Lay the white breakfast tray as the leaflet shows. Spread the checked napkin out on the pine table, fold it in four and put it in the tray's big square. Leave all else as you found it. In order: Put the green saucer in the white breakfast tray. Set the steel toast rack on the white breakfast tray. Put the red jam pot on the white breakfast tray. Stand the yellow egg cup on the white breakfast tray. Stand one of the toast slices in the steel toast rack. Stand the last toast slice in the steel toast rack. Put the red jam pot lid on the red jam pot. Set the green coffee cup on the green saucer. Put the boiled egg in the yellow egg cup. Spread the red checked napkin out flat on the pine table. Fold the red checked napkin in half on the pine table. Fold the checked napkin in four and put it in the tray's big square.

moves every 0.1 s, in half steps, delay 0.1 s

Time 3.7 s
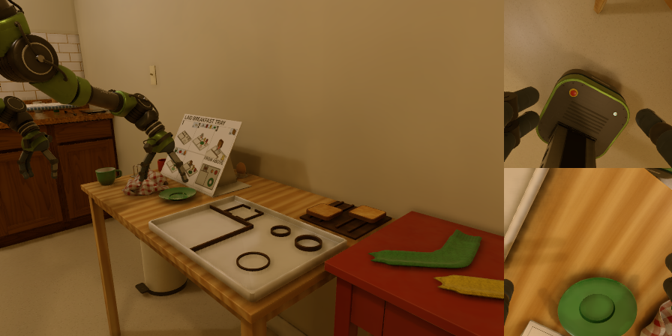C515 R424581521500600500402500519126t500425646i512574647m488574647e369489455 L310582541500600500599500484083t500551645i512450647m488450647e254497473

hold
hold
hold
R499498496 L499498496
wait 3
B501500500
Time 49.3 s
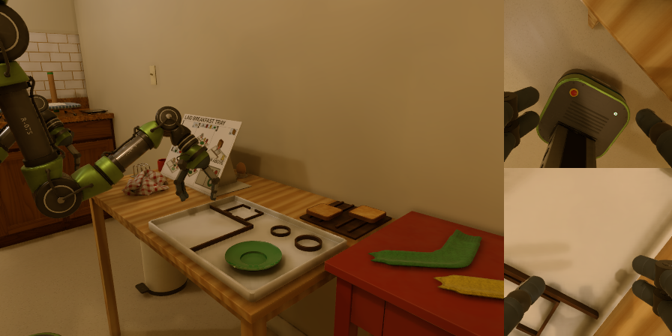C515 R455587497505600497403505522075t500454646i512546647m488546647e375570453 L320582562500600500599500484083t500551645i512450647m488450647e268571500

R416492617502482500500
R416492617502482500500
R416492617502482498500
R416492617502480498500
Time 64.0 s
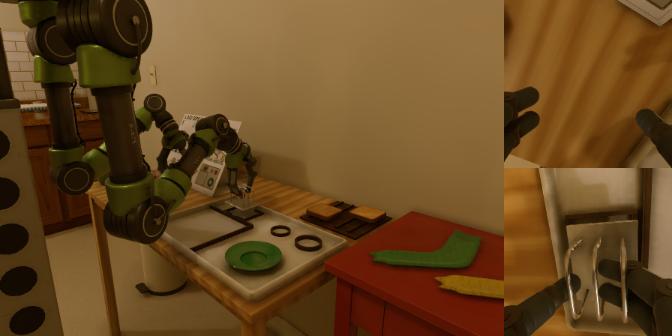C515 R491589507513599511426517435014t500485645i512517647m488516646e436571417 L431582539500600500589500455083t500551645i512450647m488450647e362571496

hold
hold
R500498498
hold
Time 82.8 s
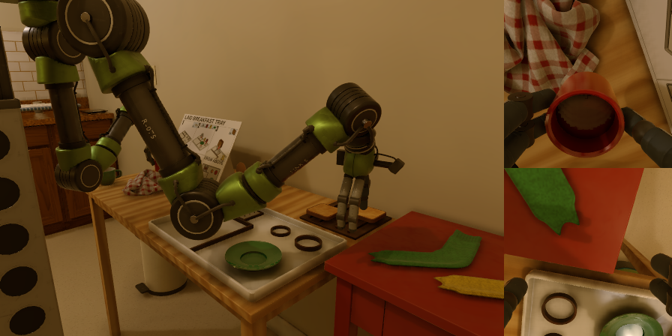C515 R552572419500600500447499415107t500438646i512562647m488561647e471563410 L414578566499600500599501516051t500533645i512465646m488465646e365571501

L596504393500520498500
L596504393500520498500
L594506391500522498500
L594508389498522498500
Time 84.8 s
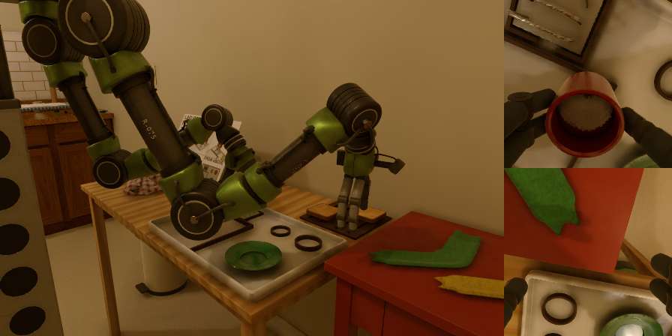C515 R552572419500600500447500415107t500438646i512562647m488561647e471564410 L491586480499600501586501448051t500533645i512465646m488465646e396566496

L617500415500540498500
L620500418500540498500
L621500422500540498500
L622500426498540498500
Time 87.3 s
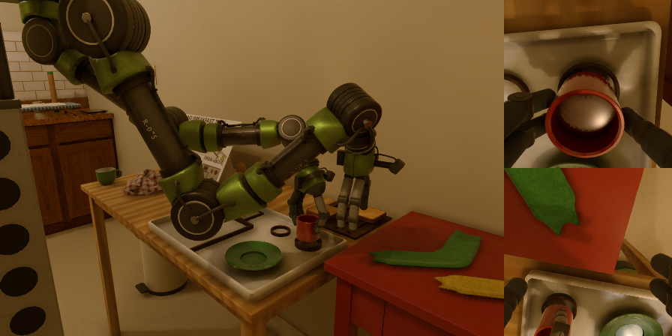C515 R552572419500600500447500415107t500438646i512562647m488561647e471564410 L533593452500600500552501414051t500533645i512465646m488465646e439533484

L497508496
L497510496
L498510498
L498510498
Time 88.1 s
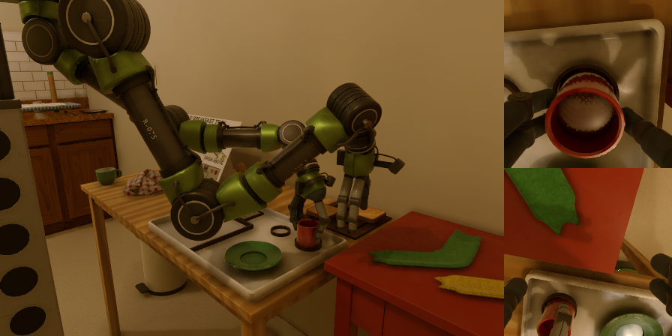C515 R552572419500600500447500415107t500438646i512562647m488561647e471564410 L533596451500600500552501414051t500533645i512465646m488465646e439532483

L496494499
hold
hold
hold
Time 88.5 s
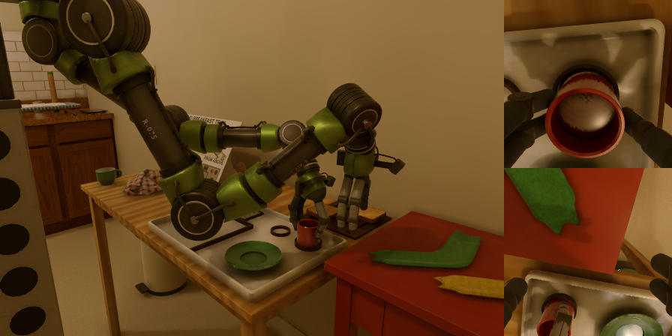C515 R552572419500600500447500415107t500438646i512562647m488561647e471564410 L533596451500600501552501414050t500533645i512465646m488466646e439532483

hold
L496492501
L496488501
L496484501
L496482501
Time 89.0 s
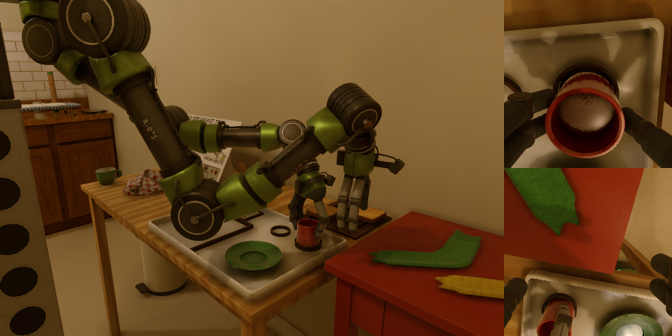C515 R552572419500600500447500415107t500438646i512562647m488561647e471564410 L533595451499600500552501414050t500533645i512465646m488466646e439532483

hold
hold
hold
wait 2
L496500499502500500500
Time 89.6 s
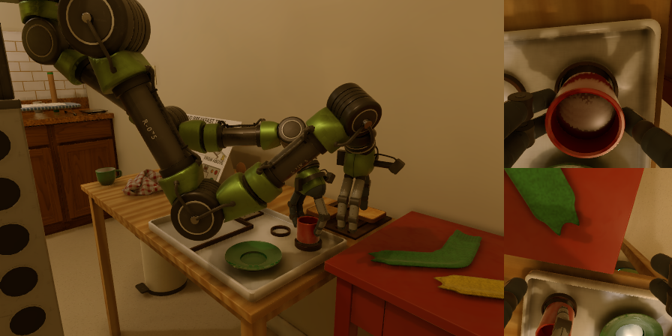C515 R552572419500600500447500415107t500438646i512562647m488561647e471564410 L533593451500600500552501414050t500533645i512465646m488466646e439533483

L496504499504500499500
L496508499
L496510499
L498512500
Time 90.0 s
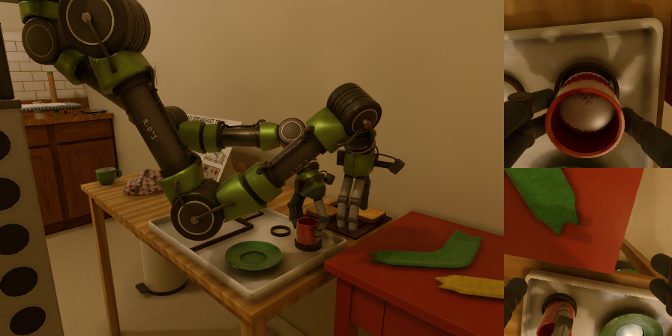C515 R552572419500600500447500415107t500438646i512562647m488561647e471564410 L533595451500600502552502414050t500533645i512465646m488466646e439533483

L498512500
L496510501
L496496501
hold
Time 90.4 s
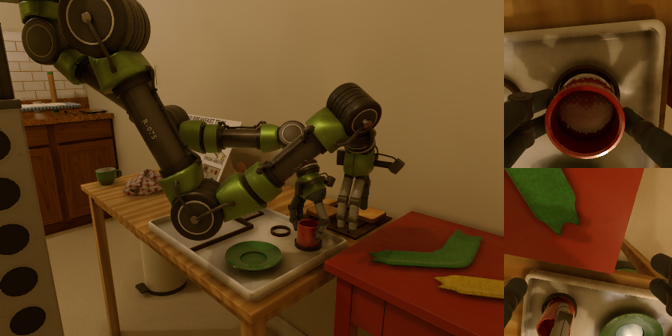C515 R552572419500600500447500415107t500438646i512562647m488561647e471564410 L533596451500600502552502414050t500533645i512465646m488466646e439532483

hold
L496496499
hold
hold
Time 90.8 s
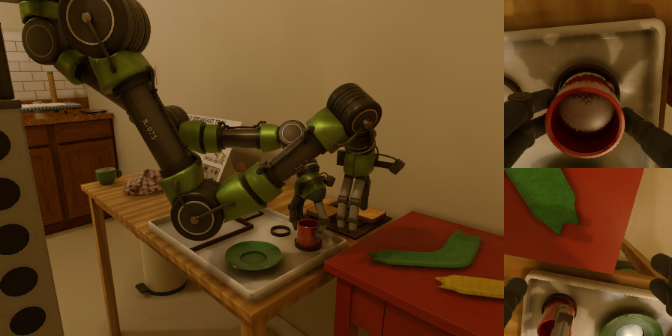C515 R552572419500600500447500415107t500438646i512562647m488561647e471564410 L533596451500600502552502414050t500533645i512465646m488466646e439532483

hold
L496496499
L496494501
L498494500
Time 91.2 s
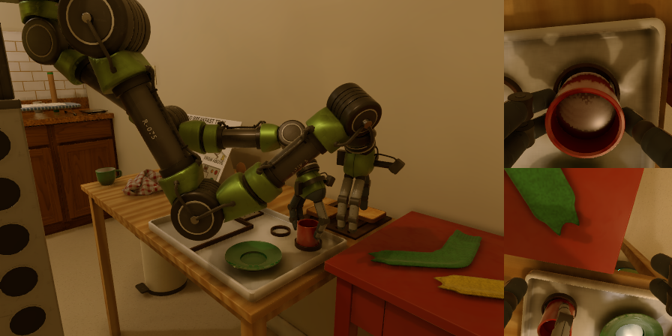C515 R552572419500600500447500415107t500438646i512562647m488561647e471564410 L533596451500600502552502414050t500533645i512465646m488466646e439532483

L498494502
L500498502
L498504502
L498510502
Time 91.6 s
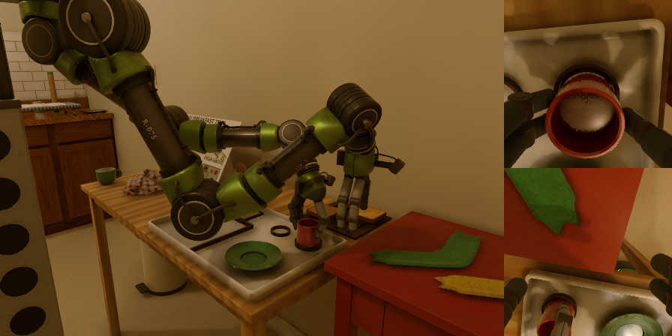C515 R552572419500600500447500415107t500438646i512562647m488561647e471564410 L533595451500600502552502414050t500533645i512465646m488466646e439532483

L496512503
L496514501
L496496499
hold
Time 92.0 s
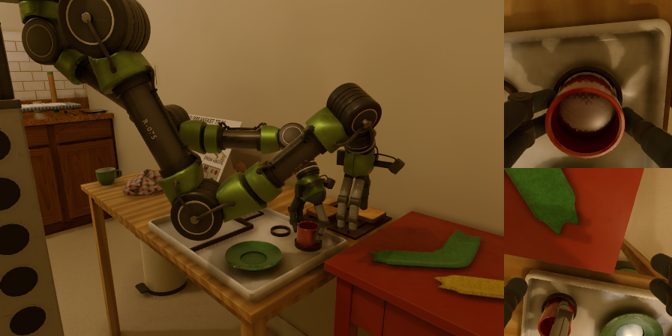C515 R552572419500600500447500415107t500438646i512562647m488561647e471564410 L533598451500600502552502414050t500533645i512465646m488466646e439532483

hold
hold
hold
hold
hold
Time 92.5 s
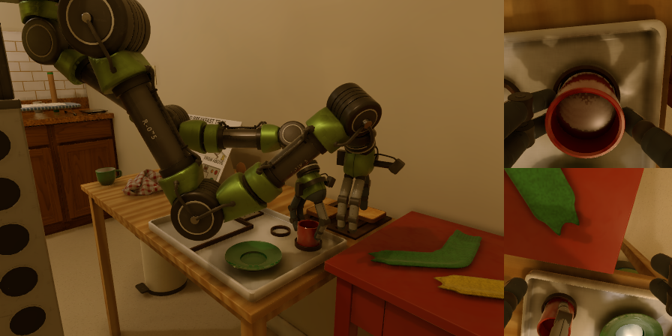C515 R552572419500600500447500415107t500438646i512562647m488561647e471564410 L533596451500600502552502414050t500533645i512465646m488466646e439532483

hold
L498498502
L498500502
L498502502
L498504502
L498506500
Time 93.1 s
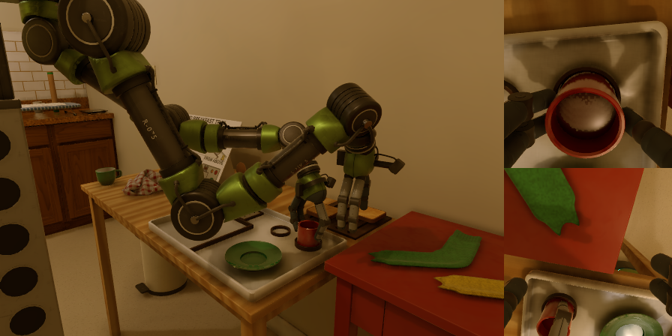C515 R552572419500600500447500415107t500438646i512562647m488561647e471564410 L533597452500600502552502414050t500533645i512465646m488466646e440531483

L498506500
L496506501
hold
hold
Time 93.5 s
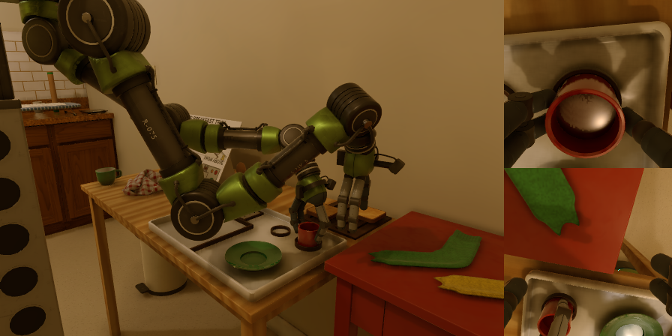C515 R552572419500600500447500415107t500438646i512562647m488561647e471564410 L533598452500600502552502414050t500533645i512465646m488466646e440531483

L496500501
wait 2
Lt500494499i500505500m500504500
Lt500501500i500501500m500501500
R500496500 Lt500502500i500499500m500499500
Lt500503500i500497500m500497500
L496498501t500503500i500496500m500496500
R500498498 L498492500t500509500i500492500m500492500
L498478500t500511500i500491500m500490500
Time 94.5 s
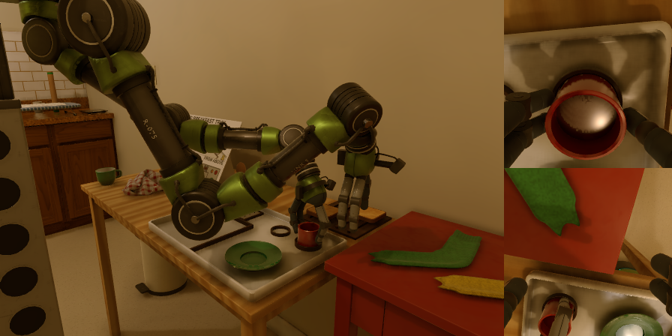C515 R553572419500600500447500415107t500438646i512562647m488561647e472563410 L533599452500600502552502414056t500537645i512463646m488463646e440531483

L496464501
L491448506502498500500i500496500
L481440516502492500500i500498500
L467438537504486499500
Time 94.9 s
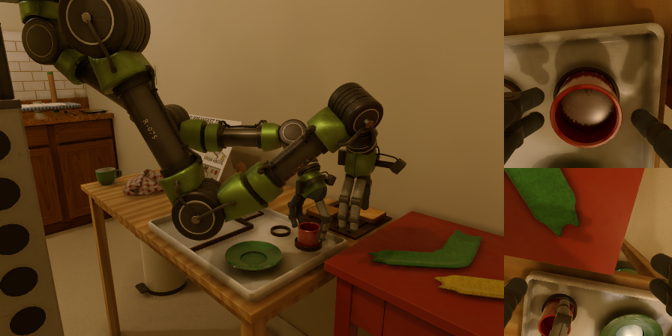C515 R553572419500600500447500415107t500438646i512562647m488561647e472563410 L533594452500600502552502414075t500547645i512454647m488454646e439532483

L450444557504476499500
L430454579506468499500
L415464595507460496500
L405472605507456496500
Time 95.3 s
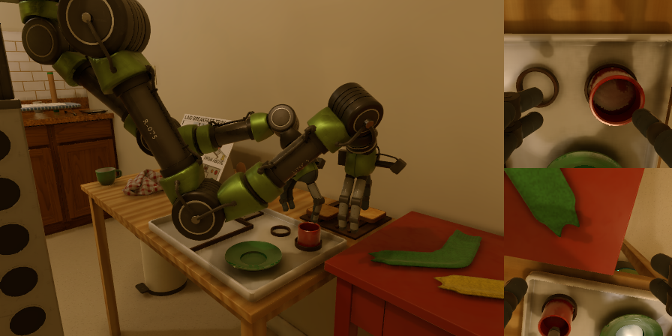C515 R553572419500600500447500415107t500438646i512562647m488561647e472563410 L529586458500600504559503419077t500547645i512454647m488453646e432542486

L402478612507454496500
L400480612507454496500
L398482613507454496500
L396484611507454496500
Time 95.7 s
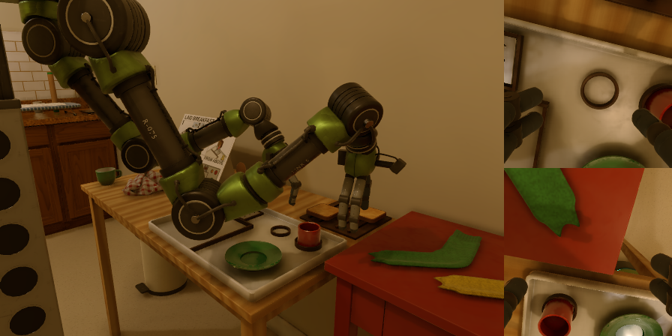C515 R553572419500600500447500415107t500438646i512562647m488561647e472563410 L513581477502600508578504438077t500547645i512453647m488453646e417555493

L396486609507454496500
L394488609505456497500
L393490607505456497500
L393494607505456497500
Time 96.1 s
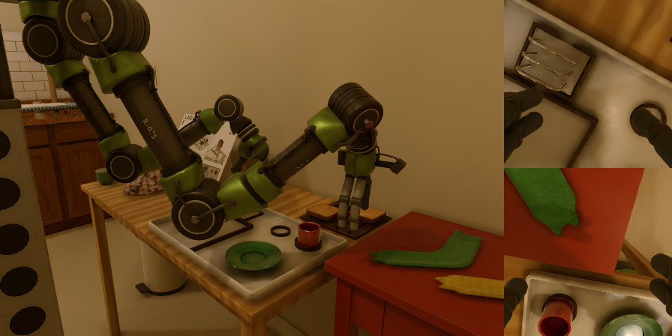C515 R553572419500600500447500415107t500438646i512562647m488561647e472563410 L497579495502599512591503459077t500547645i512453647m488453646e403563498

L391496606504458497500
L391498606504458497500
L391500604502460498500
L389500604502462498500
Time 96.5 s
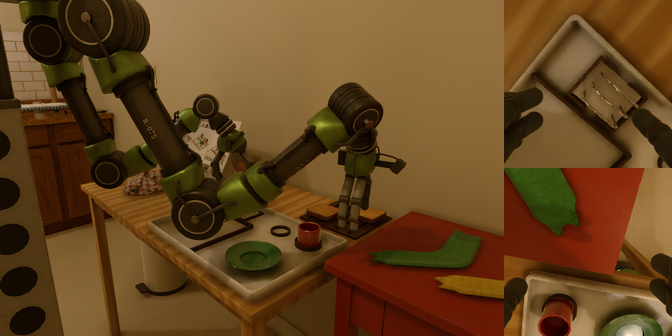C515 R553572419500600500447500415107t500438646i512562647m488561647e472563410 L480578512501599513598501482077t500547645i512453647m488453646e389568501

L388502602502462498500
L388502602500464498500
L388502602500466498500
L391502604498468498500
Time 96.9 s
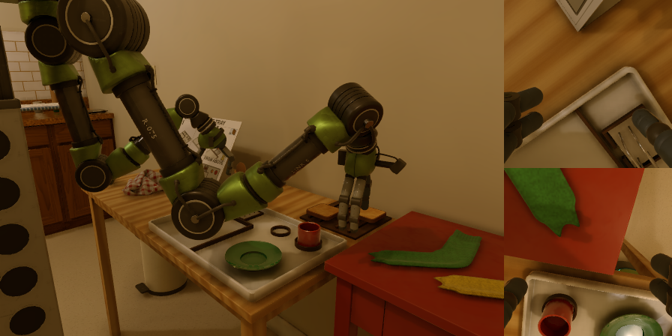C515 R553572419500600500447500415107t500438646i512562647m488561647e472563410 L463578529500599513600500503077t500547645i512453647m488453646e376570502

L391502604498470498500
L391502606498472498500
L391502606498474498500
L393500607498474498500
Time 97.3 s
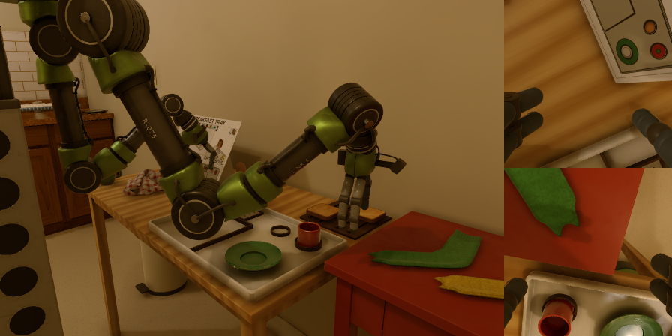C515 R553572419500600500447500415107t500438646i512562647m488561647e472563410 L446579546499599511598498520077t500547645i512453647m488453646e367571500

L394498609496476499500
L396498611496478499500
L396496611496480501500
L398496613496482501500
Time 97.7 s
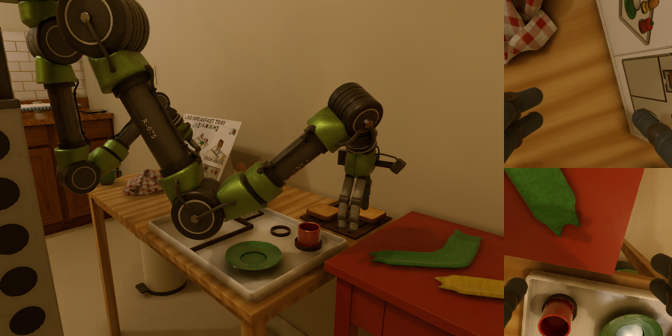C515 R553572419500600500447500415107t500438646i512562647m488561647e472563410 L430579563499600508594498533077t500547645i512453647m488453646e365571500

L398494613494484501500
L399492615494486499500
L401490614494488499500
L401490616496488499500
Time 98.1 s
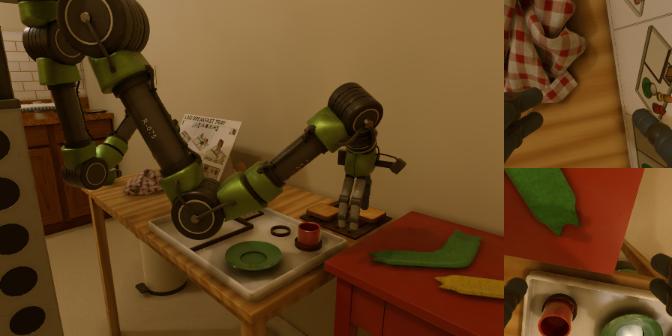C515 R553572419500600500447500415107t500438646i512562647m488561647e472563410 L417578579499600505591499541077t500547645i512453647m488453646e368571507

L404490618496490501500
L406492619496490501500
L408492621
L413494622498494500500
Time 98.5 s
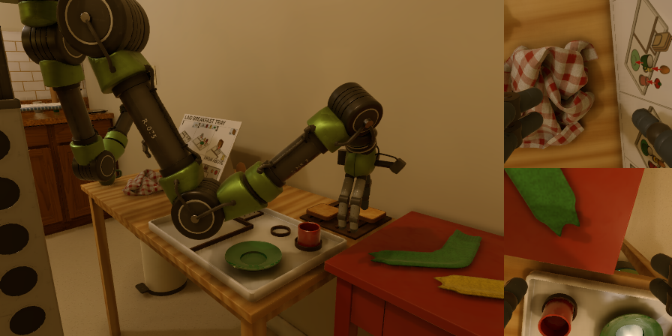C515 R553572419500600500447500415107t500438646i512562647m488561647e472563410 L400577600499600502588500547077t500547645i512453647m488453646e369568521

L417494625498496500500
L426496629498496498500
L435498632
L449502633
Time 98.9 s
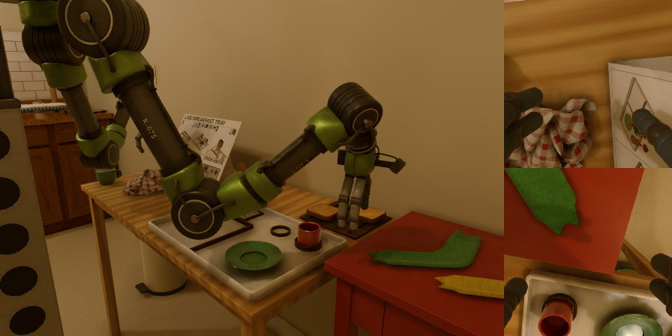C515 R553572419500600500447500415107t500438646i512562647m488561647e472563410 L387576621499600499587501549077t500547645i512453647m488453646e367563538

L468506633500500500500
L497512627
L525516622500502500500
L559524608
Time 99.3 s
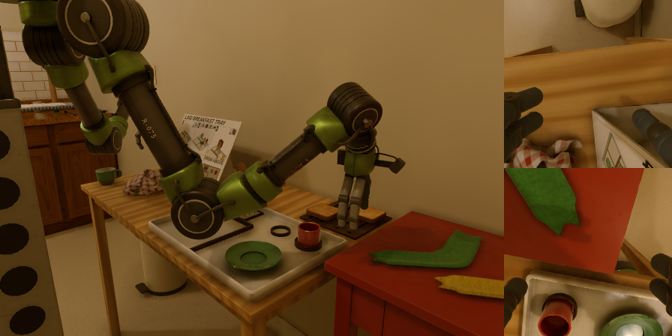C515 R553571419500600500447500415107t500438646i512562647m488561647e472563410 L381577642500600498587501550077t500547645i512453647m488453646e365553554

L585530595502504500500
L607538576504504499500
L618542560504506499500
L619544541
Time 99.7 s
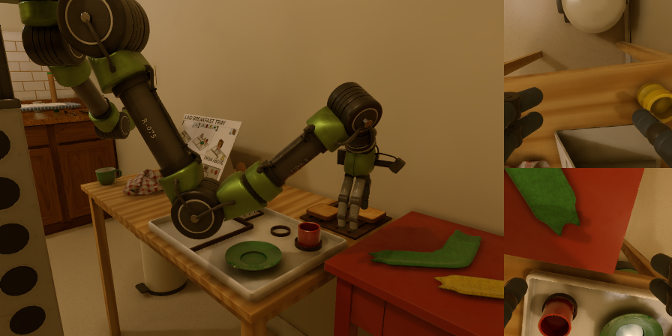C515 R553571419500600500447499415107t500438646i512562647m488561647e472563410 L392582659500600497588502548077t500547645i512453647m488453646e370542567

L610542529504504499500
L589536517504504499500
L563526510
L535514503
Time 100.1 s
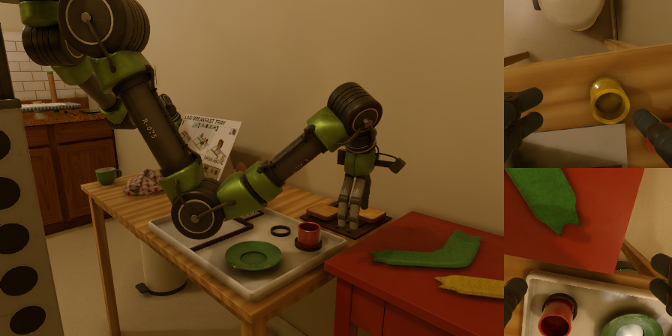C515 R553572419500600500447499415107t500438646i512562647m488561647e472563410 L410589664500600498589501546077t500547645i512453647m488453646e378535572

hold
L506500499502500500500
hold
hold
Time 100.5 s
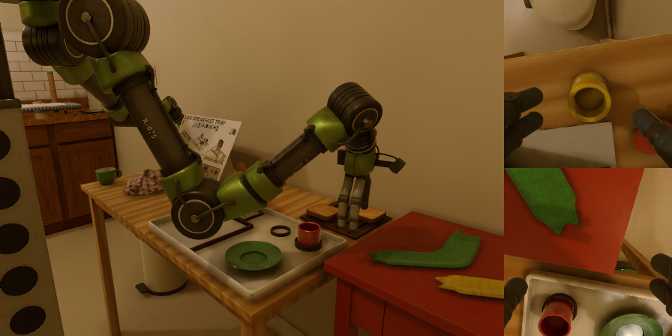C515 R553571419500600500447500415107t500438646i512562647m488561647e472563410 L414591665500600499589500546077t500547645i512453647m488453646e380533573

hold
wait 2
L499498496
L501498496
hold
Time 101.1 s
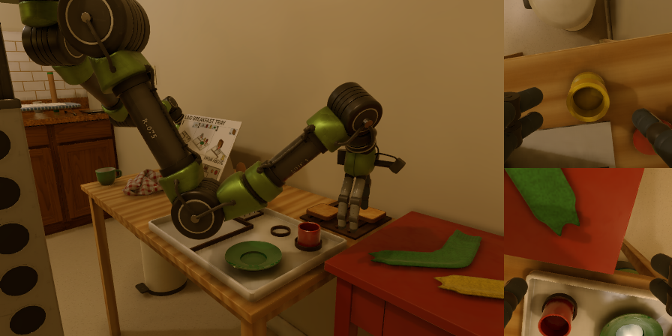C515 R553571419500600500447500415107t500438646i512562647m488561647e472563410 L414591665500600500589500545077t500547645i512453647m488453646e380533573

hold
L499498496
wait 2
L498506498t500494500i500505500m500505500
L498516498
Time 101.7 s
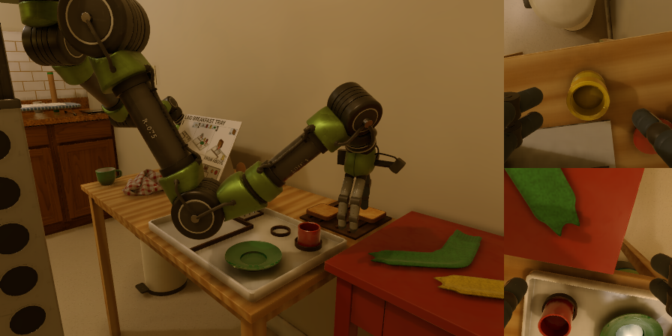C515 R553571419500600500447500415107t500438646i512562647m488561647e472563410 L415591665500600500589500545077t500547645i512453647m488453646e380534572

L498528498t500494500i500505500m500505500
L497536496t500495500i500505500m500505500
L499536496t500495500i500505500m500505500
L499530496t500495500i500505500m500505500
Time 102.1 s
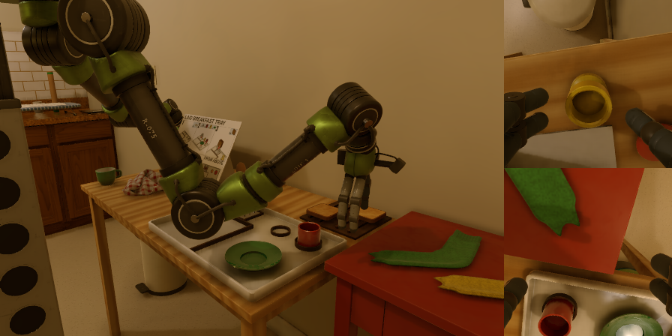C515 R553571419500600500447500415107t500438646i512562647m488561647e472563410 L414595665500600500589500545065t500541645i512459647m488459646e380534573

L500518498t500495500i500505500m500505500
Lt500495500i500505500m500505500
Lt500495500i500505500m500505500
Lt500495500i500505500m500505500
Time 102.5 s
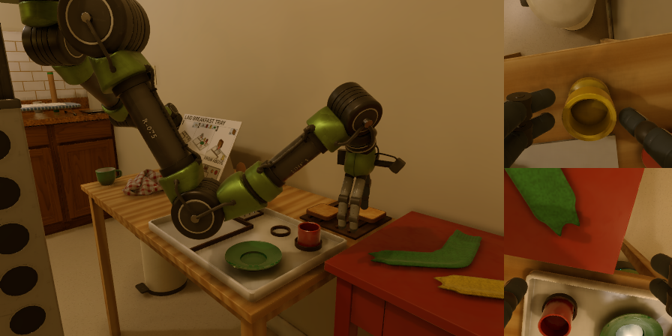C515 R553571419500600500447500415107t500438646i512562647m488561647e472563410 L414599665500600500589500545053t500535645i512465647m488465646e380533573

Lt500496500i500505500m500505500
Lt500496500i500505500m500505500
Lt500496500i500505500m500505500
Lt500496500i500505500m500505500
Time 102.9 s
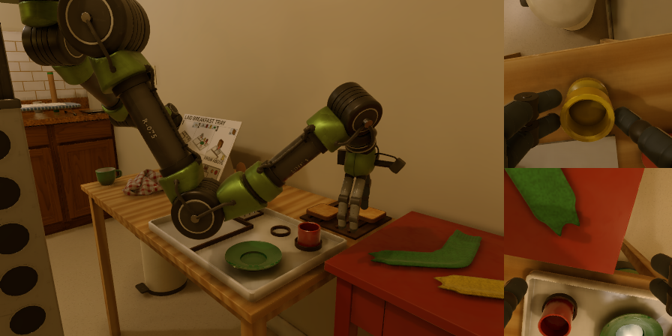C515 R553571419500600500447500415107t500438646i512562647m488561647e472563410 L414599665500600500589500545042t500530645i512470647m488470646e380533573

Lt500501500i500501500m500505500
Lt500498500i500502500m500501500
Lt500494499i500504499m500503499
Lt500491498i500505499m500504499
L500492498t500494499m500503499
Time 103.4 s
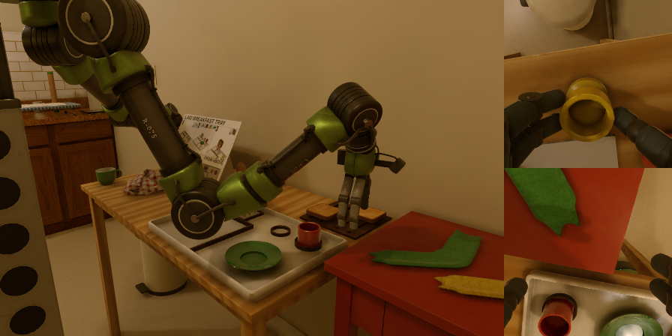C515 R553571419500600500447500415107t500438646i512562647m488561647e472563410 L414599665500600500589500545038t500528645i512473647m488473647e380533573

L497482496t500494499i500506499m500505499
L491464496
L480446494
L465424491500502500500t500493499
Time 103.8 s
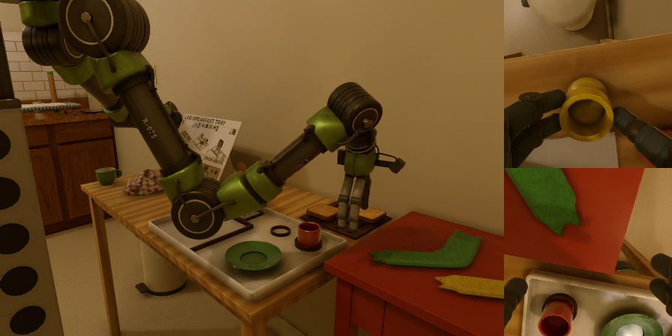C515 R553572419500600500447499415107t500438646i512562647m488561647e472563410 L414596665500600500589500545037t500527645i512473647m488473647e380534572

L450410484t500493498
L437400472t500492498m500506499
L430402457500502500500t500491497i500507498m500507498
L428410435i500508498
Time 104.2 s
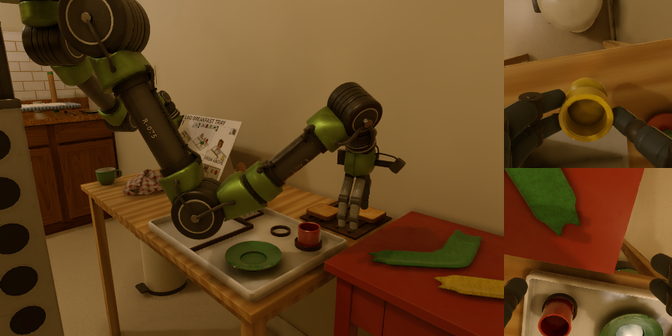C515 R553571419500600500447499415107t500438646i512562647m488561647e472563410 L406582662500600500589500545037t500527645i512473647m488473647e377537570

L432420416500502500500t500492498
L442430397500504500500
L458440384498504500500
L476450374498506500500
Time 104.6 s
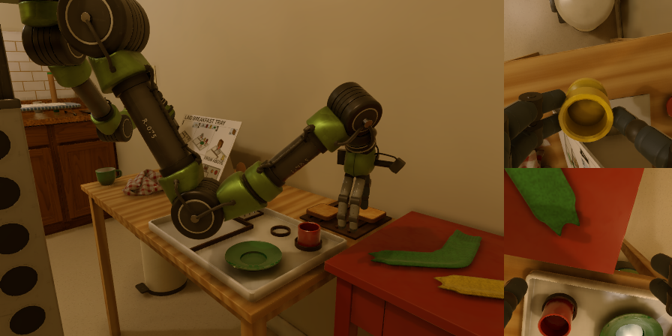C515 R553571419500600500447499415107t500438646i512562647m488561647e472563410 L396570650500600501590499543037t500527645i512473647m488473646e371546563

L498458368
L520466365498506500500
L538470366498506500500
L555478370498508500500
